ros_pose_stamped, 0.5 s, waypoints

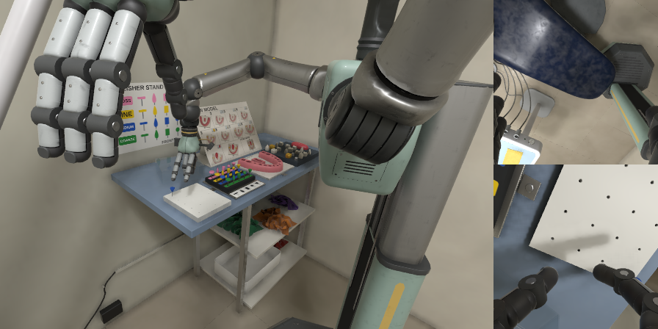R 578 -159 89, -3 8 -100, -11 99 8, 31, tips 0 -25 144, 23 103 129, 0 24 146, -23 102 129. L 320 461 457, 0 0 -100, 0 -100 0, 126, tips 0 76 145, 23 -74 147, 0 -74 147, -23 -74 147. Base. Camera 164 676 520, 21 -90 -39, -97 -25 7
right_pose: {position: {x: 0.5781, y: -0.1593, z: 0.0888}, orientation: {x: 0.057, y: -0.997, z: -0.042, w: 0.011}}
right_gripper: {position: 0.0314}
right_thumb: {thumb_x: 0.0000, thumb_y: -0.0255, thumb_z: 0.1444}
right_index: {index_x: 0.0230, index_y: 0.1028, index_z: 0.1290}
right_middle: {middle_x: 0.0000, middle_y: 0.0236, middle_z: 0.1463}
right_ring: {ring_x: -0.0230, ring_y: 0.1024, ring_z: 0.1293}
left_pose: {position: {x: 0.3204, y: 0.4608, z: 0.4566}, orientation: {x: 1.000, y: 0.000, z: -0.001, w: 0.001}}
left_gripper: {position: 0.1261}
left_thumb: {thumb_x: 0.0000, thumb_y: 0.0757, thumb_z: 0.1449}
left_index: {index_x: 0.0230, index_y: -0.0741, index_z: 0.1465}
left_middle: {middle_x: 0.0000, middle_y: -0.0741, middle_z: 0.1465}
left_ring: {ring_x: -0.0230, ring_y: -0.0741, ring_z: 0.1465}
base: {forward: 0.0000, left: 0.0000, turn_left: 0.000}

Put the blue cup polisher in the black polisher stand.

right_pose: {position: {x: 0.6104, y: -0.0845, z: 0.0848}, orientation: {x: 0.042, y: -0.998, z: -0.050, w: 0.009}}
right_gripper: {position: 0.0318}
right_thumb: {thumb_x: 0.0000, thumb_y: -0.0256, thumb_z: 0.1443}
right_index: {index_x: 0.0230, index_y: 0.1022, index_z: 0.1295}
right_middle: {middle_x: 0.0000, middle_y: 0.0237, middle_z: 0.1462}
right_ring: {ring_x: -0.0230, ring_y: 0.1021, ring_z: 0.1296}
left_pose: {position: {x: 0.3195, y: 0.4613, z: 0.4567}, orientation: {x: 1.000, y: 0.000, z: 0.000, w: 0.001}}
base: {forward: -0.0002, left: 0.0000, turn_left: 0.000}
